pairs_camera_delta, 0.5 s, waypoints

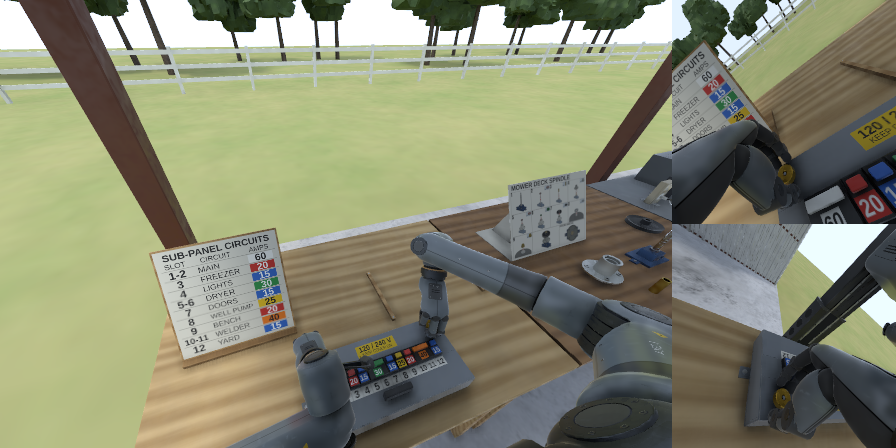R 266 276 677, 0 79 61, -17 60 -78, 32, tips 17 22 124, 26 71 125, 6 70 125, -13 40 67. L -47 339 592, 1 79 62, 41 56 -72, 31, tips 17 -23 123, 26 -70 125, 6 -71 124, -13 -40 66. Base. Camera 707, 0 -79 -61

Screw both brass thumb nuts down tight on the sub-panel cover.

R: position x=-1 y=+0 z=+0 rotation rx=+0.0 ry=+0.1 rz=-0.1 grip=+1 thumb thumb_x=+0 thumb_y=+0 thumb_z=+0 index index_x=+1 index_y=+0 index_z=+0 middle middle_x=+0 middle_y=+0 middle_z=+0 ring ring_x=+0 ring_y=+0 ring_z=+0 | L: position x=-2 y=+1 z=+0 rotation rx=-0.1 ry=-0.2 rz=+0.1 thumb thumb_x=+0 thumb_y=+0 thumb_z=+0 index index_x=+1 index_y=+0 index_z=+0 middle middle_x=+0 middle_y=+1 middle_z=+0 ring ring_x=+0 ring_y=+0 ring_z=+0
